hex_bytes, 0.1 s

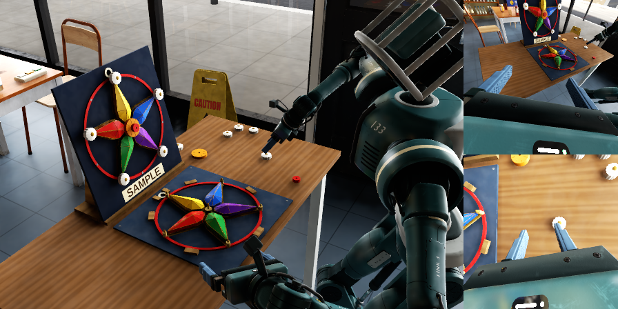R 117 890 1492, -52 82 22, 38 -1 93, 53. L -8 685 703, -42 35 84, 91 13 40, 110. Base. Camera 975, -1 53 85, 100 1 0

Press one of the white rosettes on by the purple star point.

7E889985E7E580082B846800800800800800800000800800800
